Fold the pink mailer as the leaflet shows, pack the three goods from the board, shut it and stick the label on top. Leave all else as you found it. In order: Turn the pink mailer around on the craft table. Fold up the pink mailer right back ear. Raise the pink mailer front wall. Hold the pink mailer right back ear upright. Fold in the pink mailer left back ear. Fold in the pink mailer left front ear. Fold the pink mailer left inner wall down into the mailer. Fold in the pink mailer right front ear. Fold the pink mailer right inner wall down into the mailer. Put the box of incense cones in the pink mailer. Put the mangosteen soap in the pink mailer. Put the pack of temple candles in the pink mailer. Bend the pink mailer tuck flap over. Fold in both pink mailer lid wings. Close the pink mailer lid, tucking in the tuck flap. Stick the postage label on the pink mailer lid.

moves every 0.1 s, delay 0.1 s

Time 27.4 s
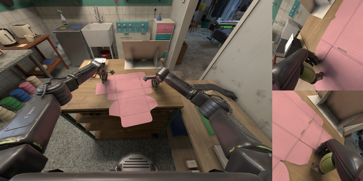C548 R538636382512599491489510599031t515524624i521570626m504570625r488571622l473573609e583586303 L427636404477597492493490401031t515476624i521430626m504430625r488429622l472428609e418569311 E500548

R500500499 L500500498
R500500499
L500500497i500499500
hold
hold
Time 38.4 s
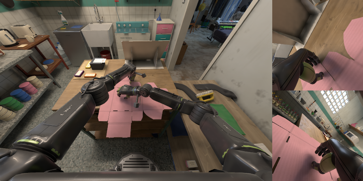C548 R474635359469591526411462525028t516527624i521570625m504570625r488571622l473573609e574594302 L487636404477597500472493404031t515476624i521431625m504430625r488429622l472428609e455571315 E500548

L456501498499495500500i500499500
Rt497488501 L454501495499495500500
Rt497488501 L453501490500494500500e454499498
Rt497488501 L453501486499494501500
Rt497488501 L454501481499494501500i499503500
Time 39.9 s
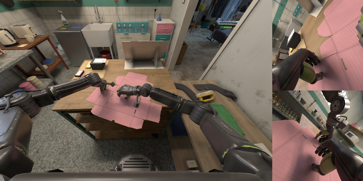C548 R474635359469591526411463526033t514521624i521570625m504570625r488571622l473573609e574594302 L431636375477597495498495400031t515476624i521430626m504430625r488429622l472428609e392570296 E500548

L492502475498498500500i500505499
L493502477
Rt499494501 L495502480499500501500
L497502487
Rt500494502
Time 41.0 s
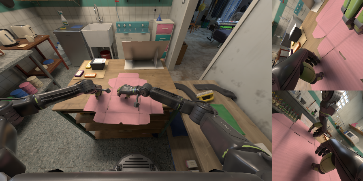C548 R474635359469591526411463526032t514523625i521570625m504570625r488571622l473573609e574594302 L426636361477597494500494400031t515476624i521430626m504430625r488429622l472428609e383570287 E500548

Rt500495500 L500502487
L501502491
hold
Li501506499
L501501498
R502503499t500489500i500507500m500506500r500506500l500506500 L501498498t500496500i501501500m500505500r500505500l500505500
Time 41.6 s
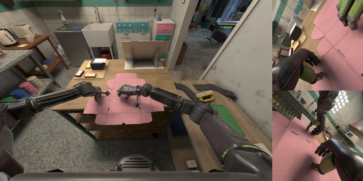C548 R474635359469592526411463526032t515523624i521570625m504570625r488571622l473573609e574594302 L426636357477597494501494400031t515476624i521429625m504430625r488429622l472428609e382570285 E500548

R505490500500501500500t500477499i500516500m500516500r500514500l500515500 L503484497499501500500i500499500e498490501
R512476502t500475499 L507469495499503499500t500496500i500497500m500505500r500505500l500505500
R528473506499503501500t500486499r500510500 L518470487499509498500t500496500i500497501m500505500r500505500l500505500
R544483510496506501500t500501500 L531482477499515497500t500496500m500505500r500505500l500505500
R553489513496507501500t500507501 L539491472499520496500t500496500i500499500m500505500r500505500l500505500
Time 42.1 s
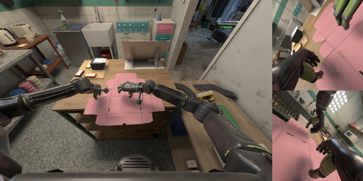C548 R481628361470592526411463528069t515500624i521585625m504585625r488584622l473588609e580591301 L430627353479598494494493400025t515472624i521428625m504436625r488435622l472433609e380566284 E500548

R555491514496507501500 L544497469499522495500t500496500m500505500r500505500l500505500
R555492514496508500500t500504500 L545499468499523494500t500496500m500505500r500505500l500505500
R555492515496508500500 L545499468498523494500t500496500m500505500r500505500l501505500e504501505
R555492515496507500500 L545499468498523495500t500496500i500499500m500505500r500505500l501505500e506500509
R554493514496507501500 L545498468499523495500t500496500m500505500r500505500l500505500
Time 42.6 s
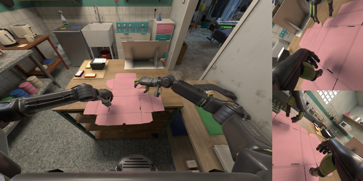C548 R510623369473593523417465544063t515508624i521585625m504586625r488586622l473588609e597586295 L453625338486599499454493411015t515466624i521427625m504444625r488443622l472441609e380566284 E500548

R550492513497506503500e518492489 L545499468498523494500t500496500m500504500r500505500l500504500
R545493513499505505500 L545499468498523494500t500496500
R539494512502503507500 L545499468499523494500t500496500i500499500
R532496510504500510500 L541499470499521495500t500496500
R525497509507498514500 L525499481499513497500t500497499i500502500m500502499r500494500l500494500
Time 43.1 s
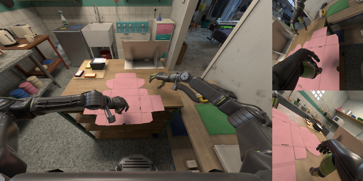C548 R536619376468592523425461553062t515508624i521585625m504586625r488586622l473588609e606584288 L478625321497600501420498440008t515460624i521426625m504449625r488449622l472447609e386569291 E500548

R517497508509496516500 Lt501484493i499510498m500505497l500495500
R511498507511495519500 Lt499499500i500504500m500501500r500501500l500501500
R507499507513494521500 Lt499501501i500503500m500499500r500504500
R506500507514494521500 Li500501501
R505500506514494520500
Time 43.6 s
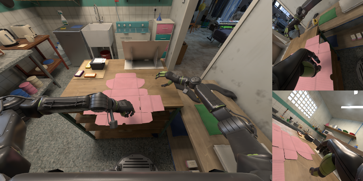C548 R545618382438571534440430538062t515508624i521585625m504586625r488586622l473588609e598597285 L485625316499600500414500450000t516454623i521431625m504451625r487448622l472445609e389570293 E500548

R502500503509496512500 L500499499i500503501
R500499500503499504500 Li500504501
Li500504500
Li500506500
Li500507500
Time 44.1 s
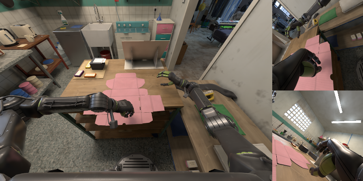C548 R546617383424552538453415524062t515508624i521585625m504586625r488586622l473588609e589600290 L485625316500600500414500450000t516456624i521435626m504450625r488449622l472447609e389571293 E500548

hold
R499499500 L499500500i500507500
Li500507499
R499499499 Li500507499
Lt500497499i500503499m500501500
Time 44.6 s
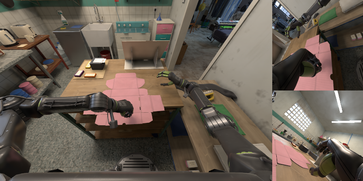C548 R546617384424553538453415524062t515508624i521585625m504586625r488586622l473588609e589600290 L485625316499600500414500450000t516456624i521444626m504450625r488449622l472447609e389571293 E500548

Li500502499
hold
B499504501
B497515503
B495530505
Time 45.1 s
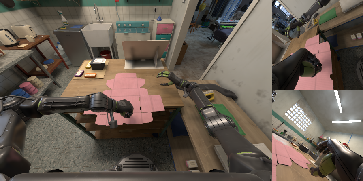C548 R545617384424553538453415524062t515508624i521585625m504586625r488586622l473588609e588600290 L485625316499600500414500450000t516456624i521445626m504450625r488449622l472447609e388571293 E500548

B493538506
B493537506
B496526504
hold
L509499501
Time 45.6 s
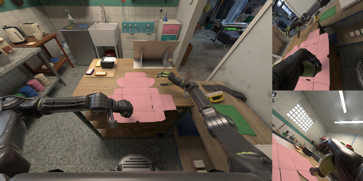C548 R547616384425554538452416524062t515508624i521585625m504586625r488586622l473588609e593600291 L486625316501600500414501450000t516456624i521445626m504450625r488449622l472447609e393571294 E500548

hold
hold
L494499497500500499500
hold
hold
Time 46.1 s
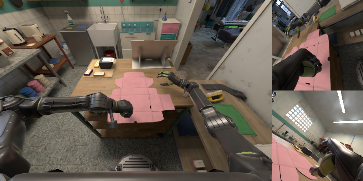C548 R545617384424553538453415524062t515508624i521585625m504586625r488586622l473588609e588600290 L484625316500600500414500450000t516456624i521445626m504450625r488449622l472447609e388571293 E500548

hold
hold
R501499499
R500501498 L500501499
R500507498 L501507498
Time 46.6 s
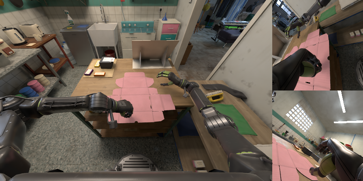C548 R545617384424553538453415524062t515508624i521585625m504586625r488586622l473588609e589600290 L485625316500600500414500450000t516456624i521445626m504450625r488449622l472447609e388571293 E500548

R501513497500499500500 L502512497500499500500
R502515497 L503513497
R502515498501499500500 L504514497
R502515498 L504514497
R502512498500499499500 L502513497500499500500
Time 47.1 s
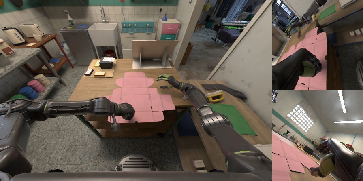C548 R547625383424552538453415523062t515508624i521585625m504586625r488586622l473588609e585600292 L487632315500600500414500449000t516456624i521445626m504450625r488449622l472447609e390575293 E500548

R500506498 L502512498
R499500498 L501512498
R500499498500500500500 L500512499
L500511499
L500511499
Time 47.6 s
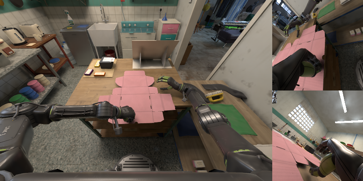C548 R547628382424553537452415523062t515508624i521585625m504586625r488586622l473588609e583599294 L487639314500600500414500448000t516456624i521445626m504450625r488449622l472447609e392580292 E500548

R496498499 L500510499
R488498498
R480499498
R477499498
R479499498 L499497499
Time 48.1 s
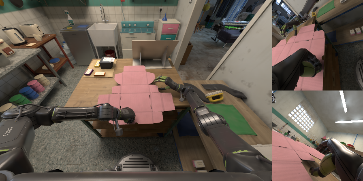C548 R541628382424553537452415523062t515508624i521585625m504586625r488586622l473588609e582601293 L487643314500600500414500448000t516456624i521445626m504450625r488450622l472447609e392582291 E500548

R488498498 L499490499
L500483500
L500480502500501500500
L500482507500503500500
L501485518500507500500e503479512
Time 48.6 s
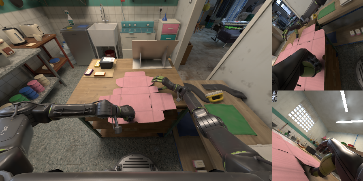C548 R537628382424553537452415523063t515508624i521585625m504586625r488586622l473588609e581603292 L487636315500600500414500449000t516456624i521445626m504450625r488449622l472447609e392579292 E500548

L502488531500512500500e507476516
L503491543500516500500e513480518
L503493550500518500500
L503493553500519500500
L504493550500518500500
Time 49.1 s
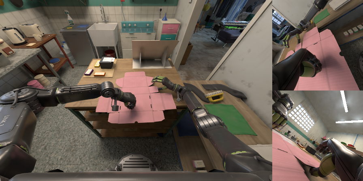C548 R537628382424553537452415523063t515508624i521585625m504586625r488586622l473588609e581603291 L489631337499600500404499473000t516456624i521445626m504450625r488449622l472447609e397568301 E500548

Rt500500501 L504496544500517499500
L502501534501514499500
L501509520501508500500
Rt500501500 L500514509501504500500
L499516502
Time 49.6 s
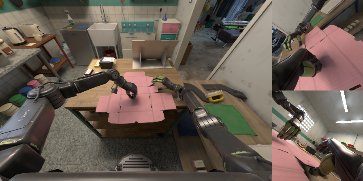C548 R537628382424553537452415523063t515507625i521585625m504586625r488586622l473588609e581603291 L490633356500600500400500497000t516456624i521445626m504450625r488449622l472447609e411571308 E500548

L499514499
L499513499
R498497499 L498512499t500495498i499503499
R496494501499498499500t501502499 L498513499t502478490i499511495m501505497
R494490503498496497500 Lt504464480i498519491m501509495
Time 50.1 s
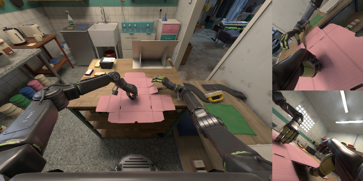C548 R537628383424553537452415523064t514507625i521585625m504586625r488586622l473588609e581603292 L491636357501600501400501498000t516457624i521446625m504450625r488449622l472447609e413575309 E500548

R491488501498495496500 Lt506460475i498522489m501511494
R489487499498495495500t500503500
R488486497498495494500e508492503
R486487497498495493500 Lt507466477
R483490497498494492500 Lt507466477
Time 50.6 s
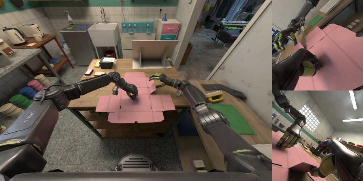C548 R531622382426561527442421521063t515508624i521585625m504586625r488586622l473588609e583599295 L491637357502600500400502498000t514450622i522448624m503451624r488449622l472447609e413575309 E500548

R481492498497493491500
R479494498497493490500
R478496498497495489500
R477499498497496487500t502502501 Lt506470481i497518491m502509495
R476502499497496487500 Lt504477486i498513494m501506497
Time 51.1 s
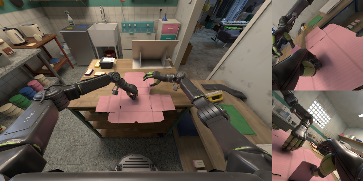C548 R521619381437576516426435518062t514508624i521585625m504586625r488586622l473588609e582594300 L491637357502600500400502498000t514450622i522448624m503451624r488449622l472447609e413575309 E500548

R476505499497497487500 Lt503485492i499508497m499504499
R478508499497498486500 Lt500493496i499504499m497501500
R481510499498498487500 Lt500502499i500499501m499499501
R483511499498498490500t502500500 Lt500504500i500497502m500497502
R486512500498498491500 Lt499503500
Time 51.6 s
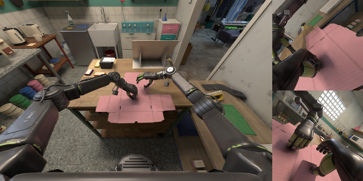C548 R511624380457590508412456516061t515510625i521585625m504586625r488586622l473588609e577588305 L491636358502600501400502498000t514454622i523448625m503452624r488449622l472447609e413575309 E500548

R488512499499498492500
R490512499499499494500t501499499 Lt499500499m499497501
R493511500499499495500
R496506500 Li501496501
hold
